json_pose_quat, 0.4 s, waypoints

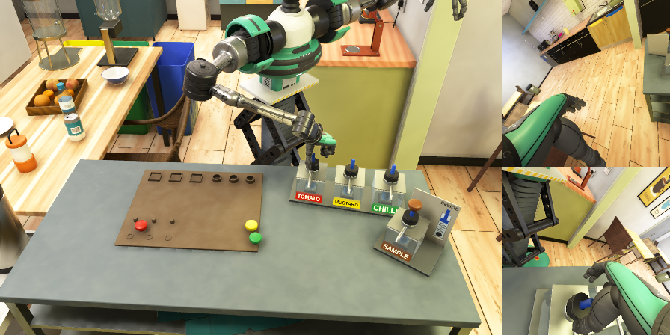R 396 -228 132, 2 1 -100, -10 99 1, 77, tips 10 -2 123, 23 90 125, 6 90 125, -10 40 66, -22 39 59. L 381 398 465, 0 0 -100, -100 0 0, 96, tips 15 12 123, 21 -106 124, 4 -106 125, -13 -107 122, -28 -104 102. Base. Camera 1084 -1079 985, -59 49 -64, 65 76 -1
{"right": {"position": [0.396, -0.228, 0.132], "rotation": [0.008, -0.051, 0.999, 0.004], "gripper": 0.077, "thumb": [0.010, -0.002, 0.123], "index": [0.023, 0.090, 0.125], "middle": [0.006, 0.090, 0.125], "ring": [-0.010, 0.040, 0.066], "little": [-0.022, 0.039, 0.059]}, "left": {"position": [0.381, 0.398, 0.465], "rotation": [0.001, 0.707, -0.707, -0.001], "gripper": 0.096, "thumb": [0.015, 0.012, 0.123], "index": [0.021, -0.106, 0.124], "middle": [0.004, -0.106, 0.125], "ring": [-0.013, -0.107, 0.122], "little": [-0.028, -0.104, 0.102]}, "base": [0.000, 0.000, 0.000]}

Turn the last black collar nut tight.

{"right": {"position": [0.372, -0.198, 0.132], "rotation": [0.008, -0.050, 0.999, 0.003], "gripper": 0.073, "thumb": [0.016, 0.002, 0.124], "little": [-0.021, 0.039, 0.059]}, "left": {"position": [0.381, 0.400, 0.464]}}
